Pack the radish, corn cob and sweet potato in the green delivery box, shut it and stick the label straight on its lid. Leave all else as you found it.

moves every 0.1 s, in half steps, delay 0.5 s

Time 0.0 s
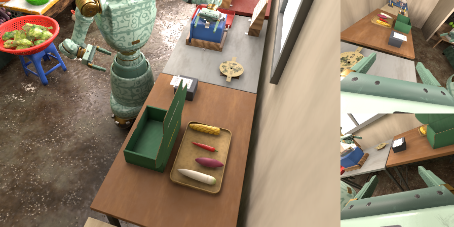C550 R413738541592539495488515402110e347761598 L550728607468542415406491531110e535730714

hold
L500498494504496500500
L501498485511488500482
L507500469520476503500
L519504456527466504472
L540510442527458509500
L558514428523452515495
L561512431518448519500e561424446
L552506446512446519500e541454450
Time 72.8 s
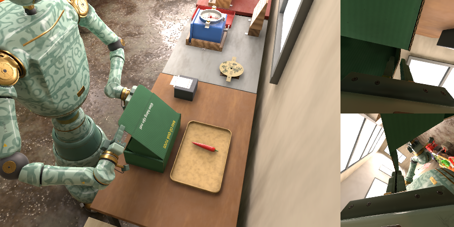C550 R448718414522493597444581518002e367701358 L478743469595511470530500595017e423721556

R502544471469500420500 L591474508548534520500e580394514
R505542468470500422500 L595472506548534520503e577392500
R513532484473500425500 L573470478542538526500e579398471
R511518496482500449500 L546478476529526519500
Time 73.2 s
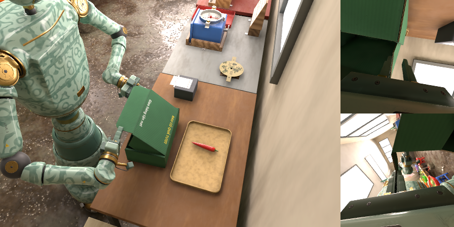C550 R446725417520497598491599505002e366704361 L474738477586525455548491587029e429709572

L516490487512512508500
L499498498
R499498503
hold
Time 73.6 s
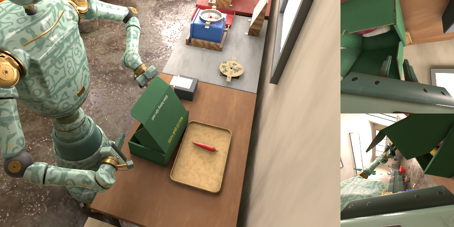C550 R447734414522505598547587485000e367707363 L490733477565553447572476565033e446687576

hold
hold
hold
R498492501506502515510 L500502500493490498500
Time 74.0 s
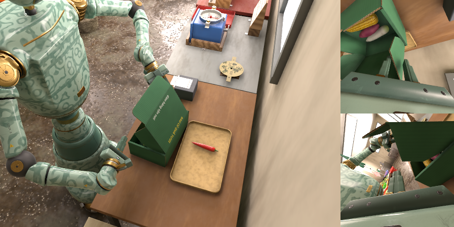C550 R449736413523507597565573479000e368708364 L496731474554565447581475552033e453678572

R496482501512504532514 L499506498483478496494
R495474504519504548500 L496510495474466493500
R495468504524506562508 L498510494467458491495
R496466506527508569500 L500508496464454490500
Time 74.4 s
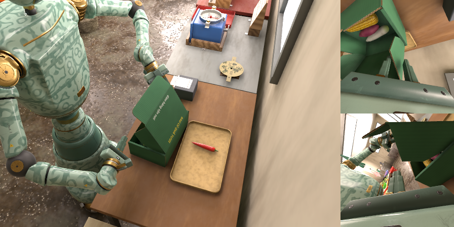C550 R449736413523507597565573479000e368707364 L496730474554565447581475552033e453678572

R496464506528508573508 L506506498466456490500
R495466504527506571500 L506504500474464493500
R497468503525506563503 L506502500481476495500
R499476503520506550500 L504500500490488497500
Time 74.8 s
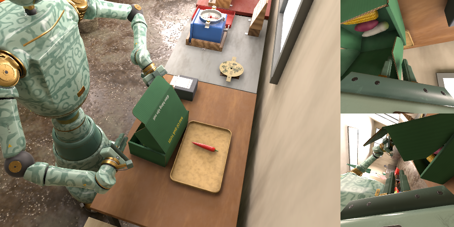C550 R448733414524504597548586484014e367707363 L496732473563558449572480566027e450685572

R499484503514504535500 L501500502497496499478
R499490503509502518500
hold
hold
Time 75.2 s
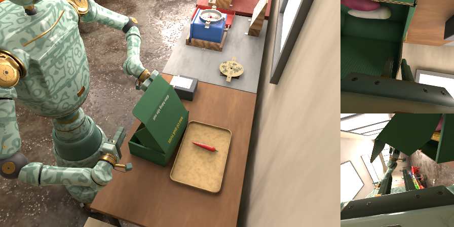C550 R448726415528499596497600502030e363705360 L497733473580543458548495588022e443700567

hold
hold
hold
hold
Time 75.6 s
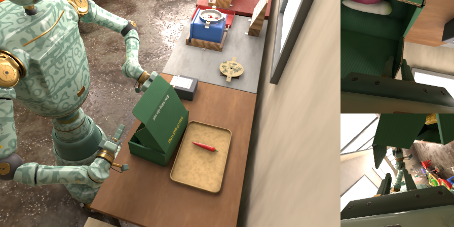C550 R448722415532497595470594513033e361704359 L498733473583540461543499590022e442702566

hold
L496504500496498495500
L491510499492494490500e489516494
L487516501490492485500
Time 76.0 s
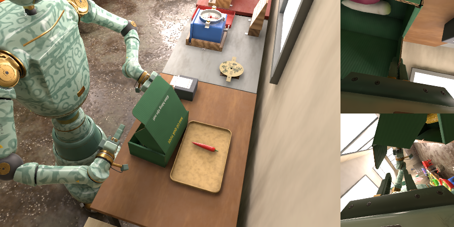C550 R448722415532496595470594514033e360704359 L498733473583540461543499590003e442702566

L486522503488492481500
L485528506487496477500
L485528506489498476500
L490524506495502481500
L492518507501504485500
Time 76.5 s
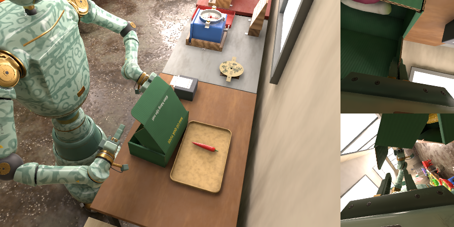C550 R448722415532496595470594514033e361704359 L497735473585536461541500591002e440704565

hold
hold
hold
hold
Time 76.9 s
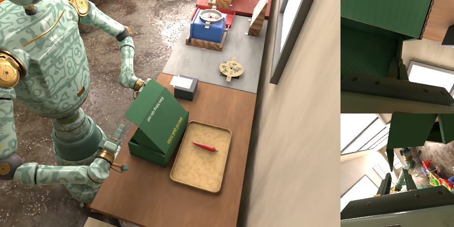C550 R448722415532496595470595514033e360704359 L494740474591517461539503592003e434711564

R505498524
R514498546500500500495
R517498554
R517498545
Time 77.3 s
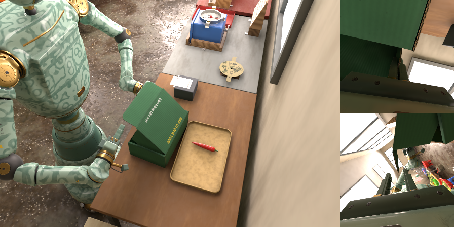C550 R448722415532496595470595514033e361704359 L493742474591510459541500591002e432712564

R511498528 L499502503501500502500
R504500509498500501472 L499502503501500502520
hold
hold
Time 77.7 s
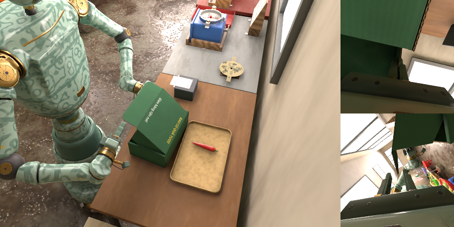C550 R449722420532496595470595514028e362705360 L493742474591510459541500591002e432712564

hold
R499502498500500500500 L496498501
R497504499498500494500 L476496509
R497508499493500488500 L452494521e482498524
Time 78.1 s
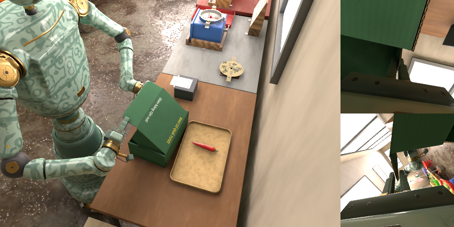C550 R451721426532496595470594514002e364707362 L493742475590510459542500591022e432712564

R496512500490500480500 L438492528e476498533
R496516500488500475500 L437490526e474498532
R496520501483500468500 L450494521
R497522499481500462500 L468494517502500499500
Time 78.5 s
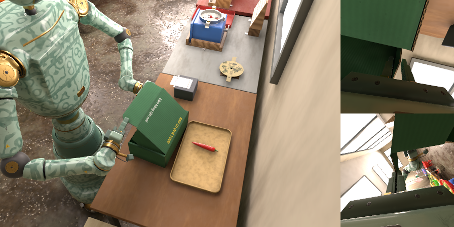C550 R451721427532496595471595514002e364707362 L493742475591511459541500591022e432712564

R499524498480500459500 L493492526508508503500
R503526497479500457500 L515486539516516507500
R506526498477502453500 L542478542528526513500
R507526497477502451500 L559474531537534518504
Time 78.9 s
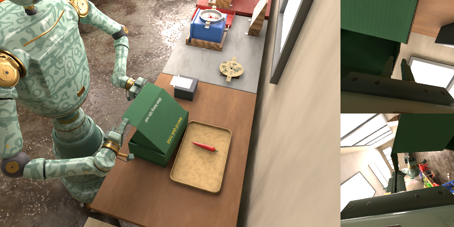C550 R451723427531497595484598508002e364708363 L481741480591511459541500591022e427711571

R509524496477502451500 L572474504540538521500e562394527
R511524496477502453500 L579476478542540520504e573404495
R511520496479502457500 L579476465540540519500e576410475
R513518495480502460500 L573476467538538520504e577404460
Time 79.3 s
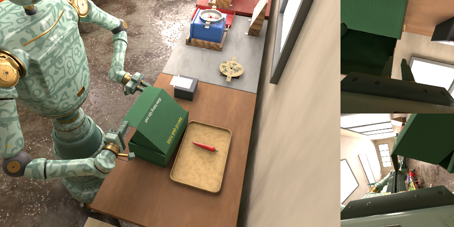C550 R450728427531501595515599494002e364709365 L478739486588515455546496589022e427705579

R513516495484502463500 L565476462538536520500e582390436
R511514496484502465500 L557476452538538520500e585370405
R511512496486502469500 L547478439536534516505e575364379
R511510496487502471500 L525480422533528513500e556400369
